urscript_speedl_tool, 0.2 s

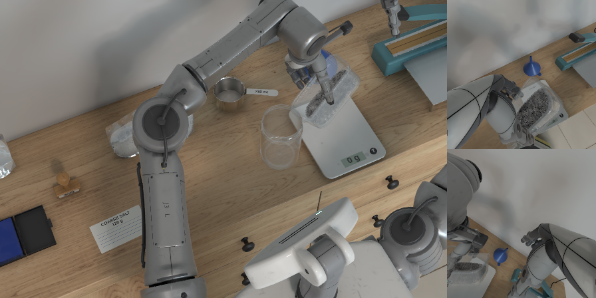R 289 1158 1017, 0 100 0, -41 0 91, 104, tips 9 -10 133, 25 112 135, 7 113 135, -11 113 131. L 188 1335 956, 40 86 -31, 36 -46 -81, 82, tips 11 -2 134, 25 -98 136, 7 -101 136, -11 -101 131. Camera 1591, -2 86 51, 100 2 0

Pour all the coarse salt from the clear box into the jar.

speedl(in_tool([-0.002, 0.000, 0.000, 0.00, 0.00, 0.00]), a=5) # right
rq_move(0) # right
set_thumb([0.000, 0.000, 0.000]) # right
set_index([0.000, 0.000, 0.000]) # right
set_middle([0.000, 0.000, 0.000]) # right
set_ring([0.000, 0.000, 0.000]) # right
speedl(in_tool([-0.013, -0.015, -0.013, -0.18, 0.32, -0.01]), a=5) # left
rq_move(90) # left
set_thumb([0.000, 0.000, 0.000]) # left
set_index([0.000, 0.000, 0.000]) # left
set_middle([0.000, 0.000, 0.000]) # left
set_ring([0.000, 0.000, 0.000]) # left
